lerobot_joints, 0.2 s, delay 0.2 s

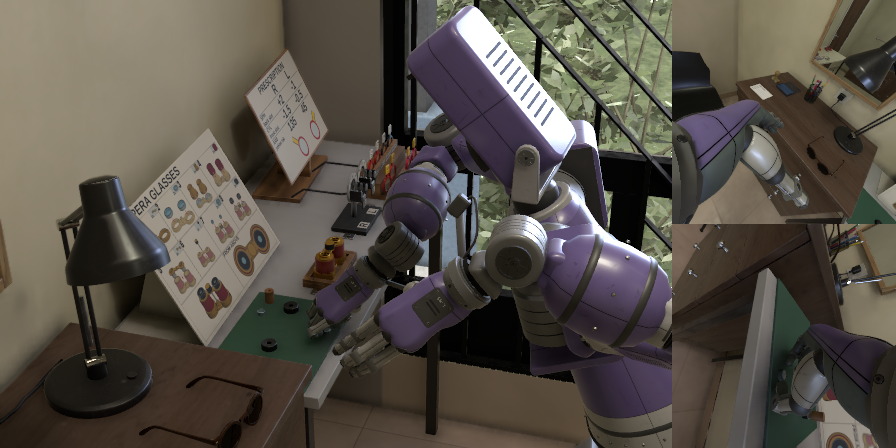R joints 105 62 -109 135 14 -59 38, 453 -171 9, 40 -34 -85, 64 77 0, 15, tips 17 26 106, 17 68 108, 6 43 74, -10 40 66. L joints 102 138 -37 133 123 -62 80, 296 363 382, 48 -57 -67, -62 -76 20, 96, tips 15 12 123, 21 -106 124, 4 -106 125, -13 -107 122. Torso joints 411. Base. Camera 162 1536 1169, 14 -87 -48, -99 -14 -2
{"right_j1.pos": 105.1, "right_j2.pos": 61.7, "right_j3.pos": -109.0, "right_j4.pos": 134.9, "right_j5.pos": 14.0, "right_j6.pos": -59.5, "right_j7.pos": 38.2, "right_grip.pos": 15, "right_thumb_x.pos": 16.9, "right_thumb_y.pos": 25.8, "right_thumb_z.pos": 106.2, "right_index_x.pos": 17.3, "right_index_y.pos": 67.8, "right_index_z.pos": 107.5, "right_middle_x.pos": 6.0, "right_middle_y.pos": 43.3, "right_middle_z.pos": 73.9, "right_ring_x.pos": -9.8, "right_ring_y.pos": 40.4, "right_ring_z.pos": 66.0, "left_j1.pos": 101.8, "left_j2.pos": 137.8, "left_j3.pos": -36.7, "left_j4.pos": 132.9, "left_j5.pos": 122.7, "left_j6.pos": -61.7, "left_j7.pos": 80.2, "left_grip.pos": 100, "left_thumb_x.pos": 15.0, "left_thumb_y.pos": 12.0, "left_thumb_z.pos": 123.1, "left_index_x.pos": 21.1, "left_index_y.pos": -105.6, "left_index_z.pos": 124.2, "left_middle_x.pos": 4.0, "left_middle_y.pos": -106.2, "left_middle_z.pos": 125.3, "left_ring_x.pos": -12.6, "left_ring_y.pos": -106.9, "left_ring_z.pos": 121.5, "t1.pos": 411.1, "forward.pos": 0.0, "left.pos": 0.0, "turn_left.pos": 0.0}

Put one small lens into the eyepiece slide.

{"right_j1.pos": 104.7, "right_j2.pos": 61.5, "right_j3.pos": -109.1, "right_j4.pos": 134.8, "right_j5.pos": 13.5, "right_j6.pos": -59.4, "right_j7.pos": 38.5, "right_grip.pos": 10, "right_thumb_x.pos": 16.9, "right_thumb_y.pos": 29.8, "right_thumb_z.pos": 106.2, "right_index_x.pos": 17.3, "right_index_y.pos": 63.3, "right_index_z.pos": 107.5, "right_middle_x.pos": 5.8, "right_middle_y.pos": 43.3, "right_middle_z.pos": 74.7, "right_ring_x.pos": -9.8, "right_ring_y.pos": 40.4, "right_ring_z.pos": 66.1, "left_j1.pos": 101.8, "left_j2.pos": 137.8, "left_j3.pos": -36.7, "left_j4.pos": 132.9, "left_j5.pos": 122.7, "left_j6.pos": -61.7, "left_j7.pos": 80.2, "left_grip.pos": 100, "left_thumb_x.pos": 15.0, "left_thumb_y.pos": 12.0, "left_thumb_z.pos": 123.1, "left_index_x.pos": 21.1, "left_index_y.pos": -105.6, "left_index_z.pos": 124.2, "left_middle_x.pos": 4.0, "left_middle_y.pos": -106.2, "left_middle_z.pos": 125.3, "left_ring_x.pos": -12.6, "left_ring_y.pos": -106.9, "left_ring_z.pos": 121.5, "t1.pos": 411.1, "forward.pos": 0.0, "left.pos": 0.0, "turn_left.pos": 0.0}
